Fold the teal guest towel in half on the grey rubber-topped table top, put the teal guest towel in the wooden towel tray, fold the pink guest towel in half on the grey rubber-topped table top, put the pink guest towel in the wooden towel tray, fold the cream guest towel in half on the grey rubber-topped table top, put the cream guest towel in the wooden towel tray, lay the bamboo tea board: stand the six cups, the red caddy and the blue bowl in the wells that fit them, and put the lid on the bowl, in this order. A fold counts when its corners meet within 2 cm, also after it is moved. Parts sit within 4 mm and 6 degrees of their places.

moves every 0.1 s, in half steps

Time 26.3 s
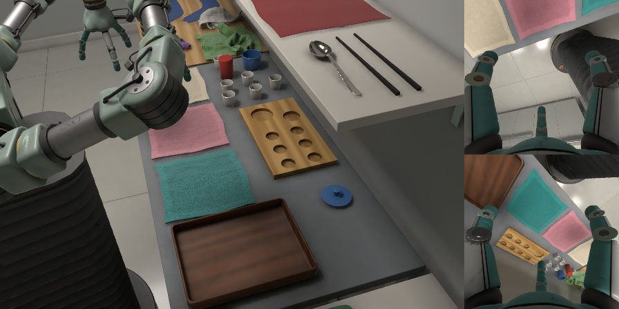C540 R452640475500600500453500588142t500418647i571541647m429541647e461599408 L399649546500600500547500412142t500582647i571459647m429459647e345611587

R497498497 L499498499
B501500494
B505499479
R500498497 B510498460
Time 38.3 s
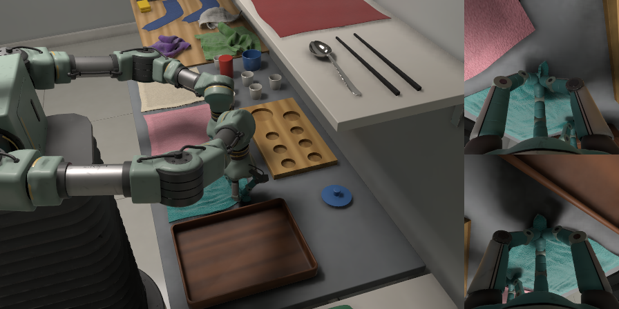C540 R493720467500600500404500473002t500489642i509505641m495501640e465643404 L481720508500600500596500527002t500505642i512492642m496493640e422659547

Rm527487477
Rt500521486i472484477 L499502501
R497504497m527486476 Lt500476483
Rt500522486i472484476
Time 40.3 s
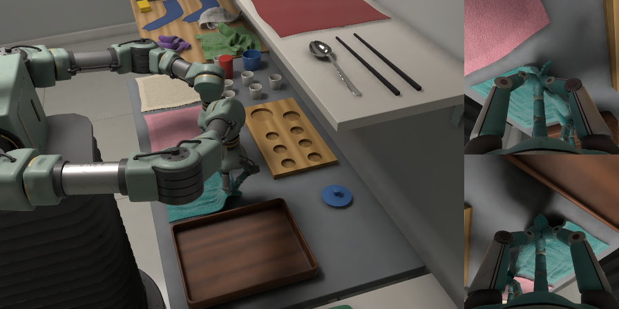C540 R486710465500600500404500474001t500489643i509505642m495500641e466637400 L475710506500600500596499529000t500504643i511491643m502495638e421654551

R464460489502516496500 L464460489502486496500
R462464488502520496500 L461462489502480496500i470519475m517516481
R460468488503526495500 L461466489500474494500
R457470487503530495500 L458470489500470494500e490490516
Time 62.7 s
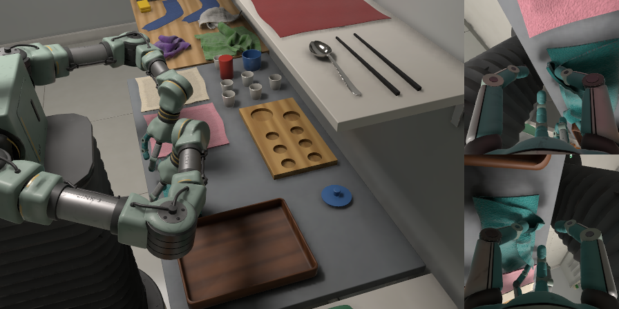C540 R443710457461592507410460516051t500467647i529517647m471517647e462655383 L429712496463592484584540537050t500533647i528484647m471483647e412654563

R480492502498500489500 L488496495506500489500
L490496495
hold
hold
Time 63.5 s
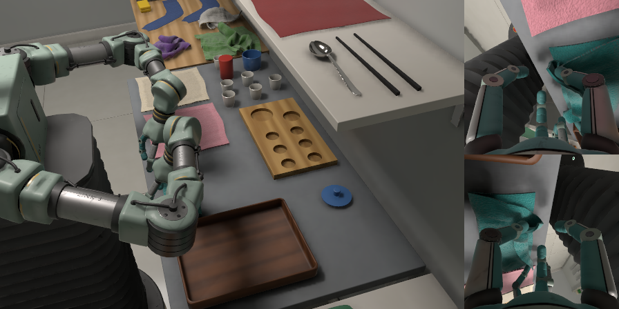C540 R441710458464593506408464517050t500467647i529516647m471517647e462654384 L428712495467593486585536538050t500533647i528484647m471483647e412653564

R493502498498500491500t500514500i489494500m511494500 L499500501503500492500t500488500i489506500m511506500
R492502499498500486500t500512499i489494499m511494500 L500502500505500488500t500488500i489506500m511506500
R492502499498500483500i494497499m505497500 L500502500505500485500t500496499i494504498m506504498
R490502501497500481500i498499499m502499499 L500504500507500483500t500486494i481511490m518511491
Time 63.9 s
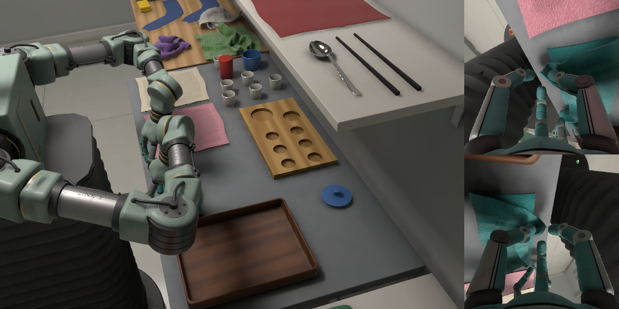C540 R440710458471596505406471517026t500480647i518511646m481511647e462654385 L428712495473596488588530538025t500521646i517490646m482490646e412653564

R492504499497500481500t500505498i495497498m504497498 L499504499508500482500t500496499i494503498m505503498
R492506499497500481500t500501500i498499500m502498500 L499504499508500482500t500489496i487507494m513507494
R494508500497500481500t500504499i495497498m505497498 L500504497508500482500t500505504i508495505m493496505
R496510498497500481500t500507497i491494495m510494495 L500504500508500482500t500502501i502499502m498499502
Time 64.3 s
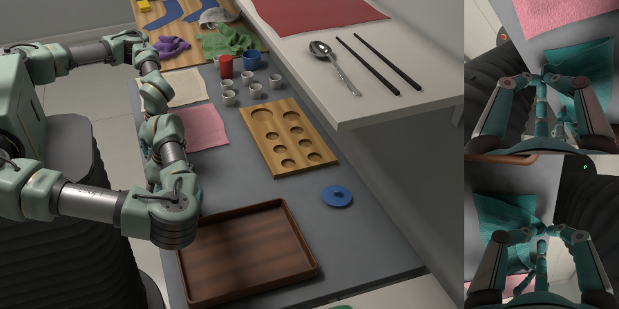C540 R440712458481598503404480517018t500483646i515509645m485509645e463653386 L429713495482598492590519539009t500514645i509494643m490494644e412653564

R497510500497500481500t500498501i501501501m500500501 L500506500508500482500t500499500i499501500m501501500
R497510500498500483500 L500506500508500485500t500503501i505497502m495497502
R497510500498500483500 L499504499507500486500m495497502
R497508500m497502501 L497502500505500490500
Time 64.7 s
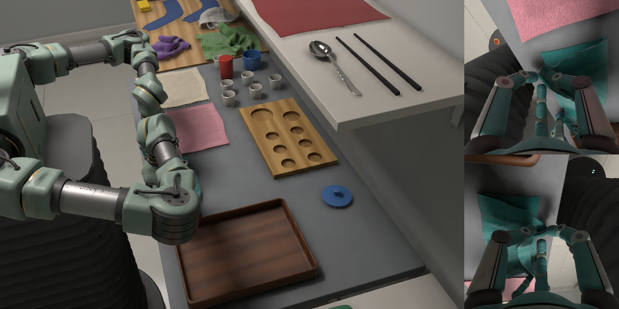C540 R440714458490599502402490518021t500481647i516509646m484509647e463652389 L429714495491599496591510540018t500518646i514492646m485492646e412652564

L497500500
hold
hold
hold
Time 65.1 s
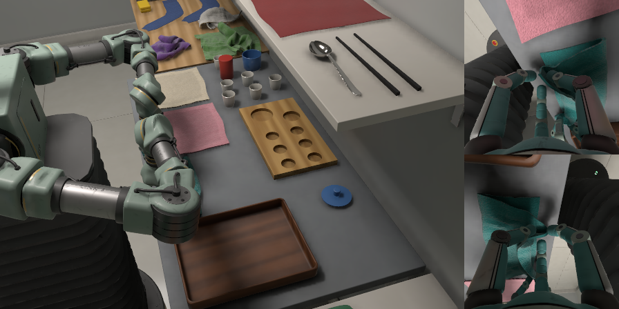C540 R440714458492600502402492518022t500481647i516510647m483509646e463652390 L429715496492600497591508540021t500519647i516491646m484491646e412652564

R499498499500500497500t500506500i496497500m504498500 L500498500501500499500t500495500i496502500m504502500
R501498499
R501500499t500506500i496497500 L500500500500500497500t500495500
R503500497499500499500t500506500i495497500m504497500 L501500501500500497500t500495500i496503500m504503500
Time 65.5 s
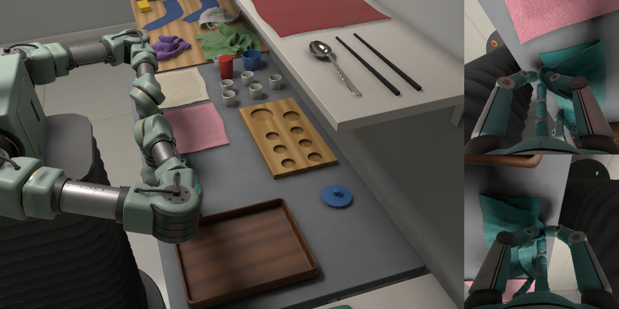C540 R440715458493600502402493518013t500487647i512507647m487508647e463652390 L430715496493600497591508540013t500514647i513492646m487493646e412652564

R503502497t500506500i495497500m504497500 Lt500495500i496503500m504502500
Rt500506500m504498500 L500500503t500495500i496503500m504502500
R501500499t500506500i495497500m505498500 L500500503t500495500i495503500m505502500
R501498499t500506499i494497499m505497499 L501498501t500494500i495503500m505503500
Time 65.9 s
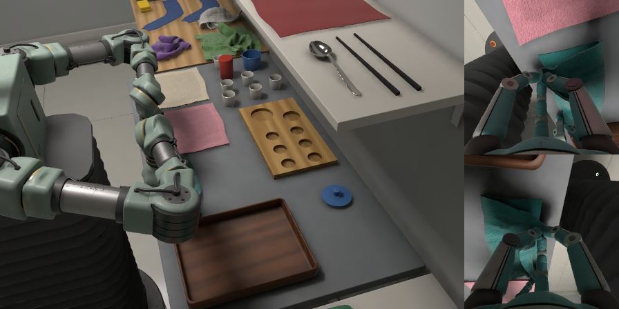C540 R441715457493600501402493518005t500492648i509505648m489507648e463652390 L430715496494600497591507540005t500510648i510494648m490494647e412652564

R501498499t500507499m506496499 Lt500494499i494503499
Rt500504498i493496498m502498498 Lt500492499i493504499m507504499
Rt500503498i492496498 Lt500495497i495503497m505503497
Lt500488494i487508492m513508492
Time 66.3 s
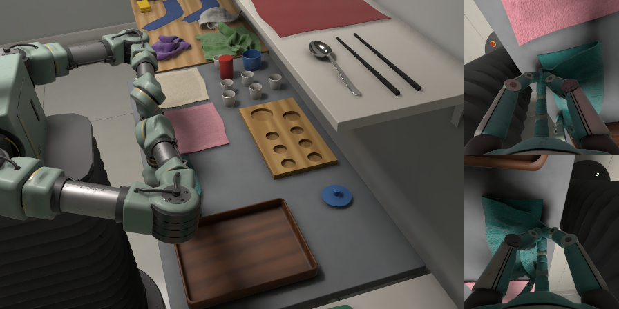C540 R441715457493600501402493518002t500493648i506503648m489508648e463652389 L430715496494600497591507540004t500509649i509495649m491494649e412652564

Rt500508497i493496496m509494496 Lt500481489i479513486m521513486
Rt500514493i486492490m517489491 Lt500477487i475515482m525515482
Rt500519489i480488483m523485485
Rt500520488i478487482m524485483 L497498500
